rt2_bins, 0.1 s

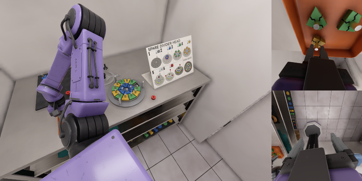R 388 -170 385, 0 0 -100, 0 -100 0, 94. L -12 512 65, -10 -25 -96, 93 -37 -1, 24. Base. Head 52 48. Camera 98 63 629, 41 53 -74, 79 -62 0

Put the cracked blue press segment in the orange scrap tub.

0 128 128 128 128 128 128 0 142 128 135 128 128 124 191 128 128 128 128 128
